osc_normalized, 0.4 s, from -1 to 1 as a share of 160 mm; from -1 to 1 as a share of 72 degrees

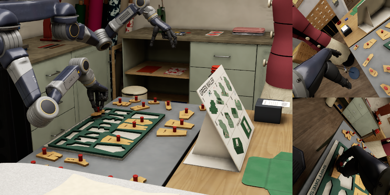R 280 119 53, 14 -7 -99, 7 100 -6, 8, tips 15 34 124, 24 55 126, 6 58 125, -10 41 63, -21 39 57. L 458 502 288, 0 0 -100, -100 0 0, 96, tips 15 12 123, 23 -106 124, 6 -106 125, -10 -40 66, -21 -39 60. Base. Camera 1099 -1389 612, -35 89 -29, 93 36 -1

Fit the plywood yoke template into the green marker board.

[-0.001, 0.004, -0.019, 0.006, -0.007, -0.007, 0.92, 0.000, 0.000, 0.000, 0.000, 0.000, 0.000, 0.000, 0.000, 0.000, 0.000, 0.000, 0.000, 0.000, 0.000, 0.000, 0.000, -0.003, 0.001, 0.000, 0.000, 0.000, -1.00, 0.000, 0.000, 0.000, 0.000, 0.000, 0.000, 0.000, 0.000, 0.000, 0.000, 0.000, 0.000, 0.000, 0.000, 0.000, 0.000, 0.000, 0.000]
